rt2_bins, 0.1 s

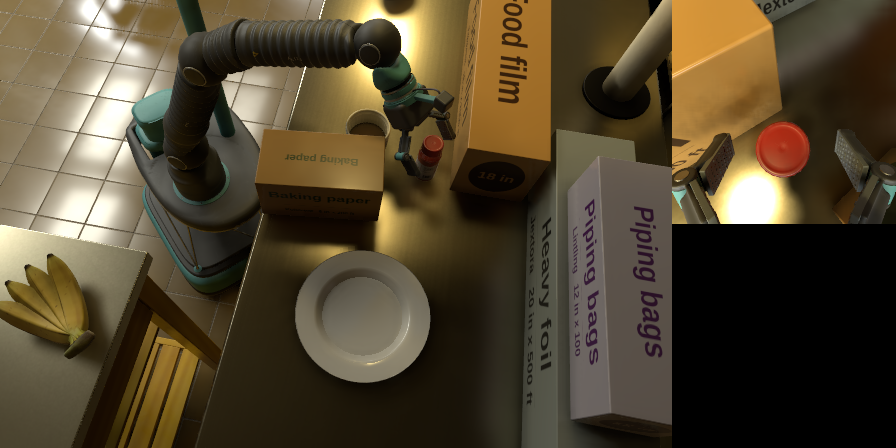R 620 339 987, 65 16 -75, 25 -97 0, 96. Camera 939 -105 1760, -35 25 -90, 56 83 1

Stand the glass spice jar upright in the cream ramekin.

0 128 128 128 128 128 128 106
